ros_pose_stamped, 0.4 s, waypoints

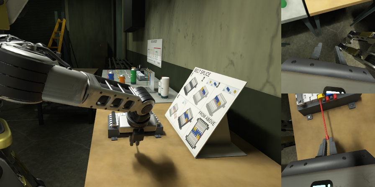R 349 -405 891, 27 46 -85, 86 -50 0, 9. L 314 280 994, 23 -40 -89, -87 -50 0, 41. Base. Camera -40 -901 1217, 62 75 -24, 77 -63 2
right_pose: {position: {x: 0.3488, y: -0.4055, z: 0.8907}, orientation: {x: -0.833, y: -0.479, z: -0.239, w: 0.138}}
right_gripper: {position: 0.0090}
left_pose: {position: {x: 0.3144, y: 0.2801, z: 0.9938}, orientation: {x: 0.841, y: -0.486, z: 0.208, w: 0.119}}
left_gripper: {position: 0.0405}
base: {forward: 0.0000, left: 0.0000, turn_left: 0.000}

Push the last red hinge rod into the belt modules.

right_pose: {position: {x: 0.3815, y: -0.3502, z: 0.8904}, orientation: {x: -0.833, y: -0.479, z: -0.239, w: 0.137}}
right_gripper: {position: 0.0002}
left_pose: {position: {x: 0.3145, y: 0.2802, z: 0.9937}, orientation: {x: 0.841, y: -0.486, z: 0.208, w: 0.119}}
base: {forward: 0.0001, left: 0.0000, turn_left: 0.000}
